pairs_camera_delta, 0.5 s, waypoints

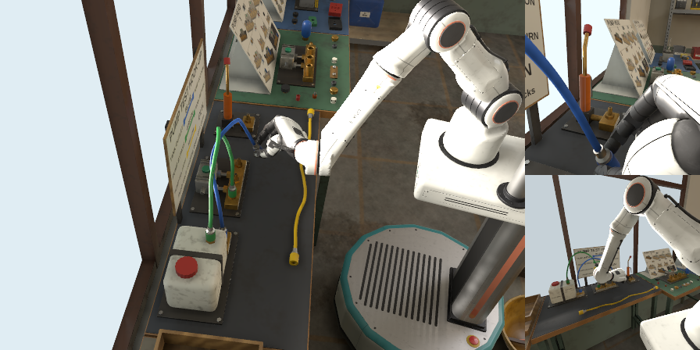R -9 -84 1494, -58 32 75, 12 -87 47, 6, tips 21 48 176, 22 86 178, 10 64 89, -14 61 79, -31 59 72. Camera 1115, 4 -69 -72

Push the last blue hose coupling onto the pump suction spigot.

position x=+11 y=+32 z=-37 rotation rx=-11.3 ry=-14.6 rz=+9.5 grip=-6 thumb thumb_x=+2 thumb_y=+12 thumb_z=-4 index index_x=+2 index_y=-12 index_z=-4 middle middle_x=-1 middle_y=+0 middle_z=-1 ring ring_x=+0 ring_y=+1 ring_z=-1 little little_x=+0 little_y=+1 little_z=-1
